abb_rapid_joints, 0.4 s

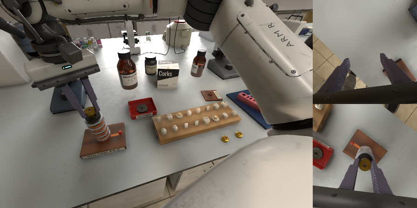R joints 119 8 -106 77 -59 86 54, 474 -7 181, 0 0 -100, -17 99 0, 31. L joints 115 40 -95 80 107 -104 -97, 509 251 226, 0 0 -100, 67 -74 0, 80. Torso joints 376. Base. Head -32 43. Camera 141 -44 451, 62 -39 -68, -53 -85 0
T_ROB_R: MoveAbsJ [119.4,8.5,-106.3,77.0,-59.3,86.3,53.6], vmax, fine, tool0;
T_ROB_R: g_MoveTo 30.8;
T_ROB_L: MoveAbsJ [115.0,40.2,-94.9,79.8,106.9,-104.4,-97.1], vmax, fine, tool0;
T_ROB_L: g_MoveTo 79.7;
Set_torso [376.2];
Set_base [0.0,0.0,0.0];
Set_head [-32.1,42.9];

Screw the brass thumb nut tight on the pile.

T_ROB_R: MoveAbsJ [122.0,7.5,-110.3,76.9,-55.2,83.9,86.2], vmax, fine, tool0;
T_ROB_R: g_MoveTo 0.2;
Set_base [-0.2,0.0,0.0];
